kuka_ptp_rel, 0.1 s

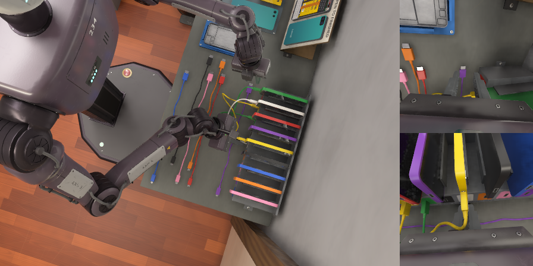R joints 23 19 -74 79 23 -53 55, 515 -25 36, 67 1 -74, 1 -100 0, 8. L joints 5 11 -3 87 -55 -68 148, 490 181 61, 23 -13 -96, 97 0 23, 28. Torso joints 899. Base. Camera 429 -171 1334, -4 10 -99, 95 31 0

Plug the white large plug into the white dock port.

R: PTP_REL {A1 0.24, A2 -0.42, A3 0.74, A4 -0.76, A5 -0.89, A6 0.28, A7 0.07}
R: GRIP(0.0)
L: PTP_REL {A1 0.22, A2 0.00, A3 -0.07, A4 -0.33, A5 0.09, A6 0.04, A7 -0.08}
